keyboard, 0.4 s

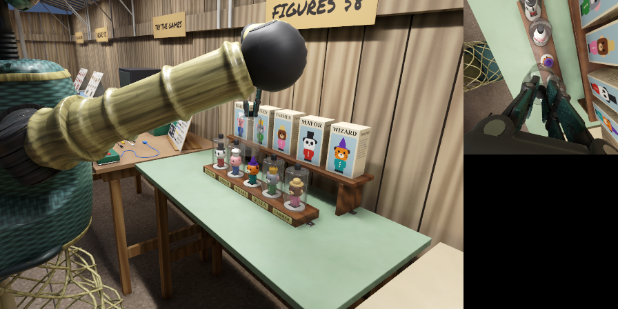R 69 185 1025, 0 100 -1, 100 0 3, 16. Base. Camera 505, 1 32 95, 100 -2 0

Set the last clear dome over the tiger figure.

> d15 f42 w34 x8
